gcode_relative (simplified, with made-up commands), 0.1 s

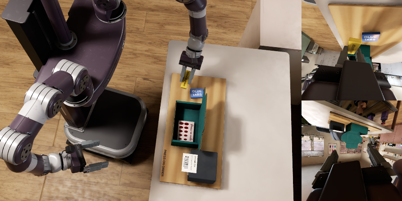R 202 -358 194, 76 54 -37, -64 71 -28, 94. L 427 93 97, -1 -60 -80, 100 -1 -1, 27. Base. Camera 486 -623 1521, -12 37 -92, 95 30 0

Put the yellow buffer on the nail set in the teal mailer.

T2 G91 G1 X4.0 Y-4.2 Z2.6 A-0.4 B-0.1 C4.3 S24.6
